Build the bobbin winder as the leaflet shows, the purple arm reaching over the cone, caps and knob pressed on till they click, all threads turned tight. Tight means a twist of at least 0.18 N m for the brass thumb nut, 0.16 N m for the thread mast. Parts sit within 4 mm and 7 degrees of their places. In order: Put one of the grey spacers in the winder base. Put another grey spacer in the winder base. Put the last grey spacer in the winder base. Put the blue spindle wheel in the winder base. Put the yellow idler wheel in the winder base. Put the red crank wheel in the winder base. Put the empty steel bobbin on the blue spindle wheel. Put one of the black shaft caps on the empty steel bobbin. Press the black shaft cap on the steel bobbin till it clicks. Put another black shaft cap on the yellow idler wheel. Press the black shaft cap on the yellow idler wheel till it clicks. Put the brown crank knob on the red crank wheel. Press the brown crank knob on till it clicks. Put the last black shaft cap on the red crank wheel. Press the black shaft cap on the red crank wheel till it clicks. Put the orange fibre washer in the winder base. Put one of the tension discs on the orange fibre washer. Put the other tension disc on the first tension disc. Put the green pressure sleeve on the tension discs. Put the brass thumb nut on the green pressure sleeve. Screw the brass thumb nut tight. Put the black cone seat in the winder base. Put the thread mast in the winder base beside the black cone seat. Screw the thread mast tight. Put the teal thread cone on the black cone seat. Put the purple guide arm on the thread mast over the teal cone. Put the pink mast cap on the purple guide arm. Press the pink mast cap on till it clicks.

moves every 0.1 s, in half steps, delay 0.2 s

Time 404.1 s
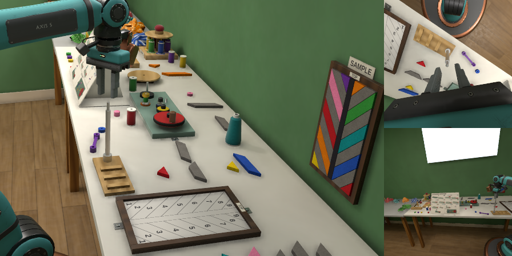C524 R449623560500600499411500545033

R502548499
R502556499
R500558500
R500558500
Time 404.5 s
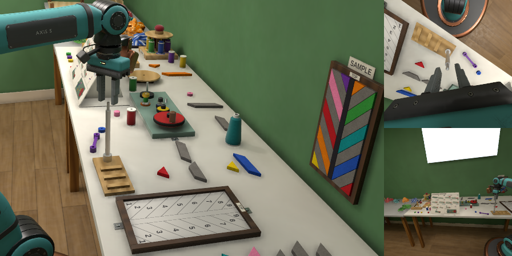C524 R450629560501600500410500545033

R499556498
R500552500
R499548498501500502500
R500540500
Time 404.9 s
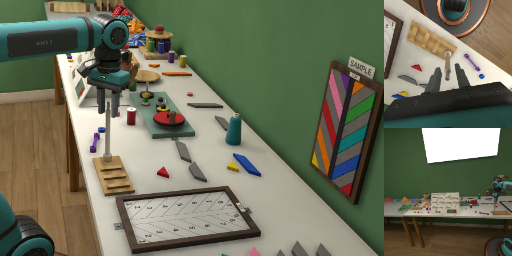C524 R450638560501600500410500544033

R500532500
R500520500
hold
R499504498
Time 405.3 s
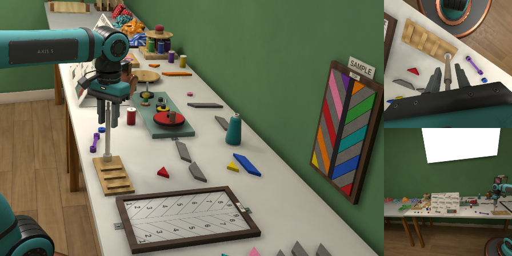C524 R450646560500600500410500544033

hold
R500500500500500500467
hold
hold
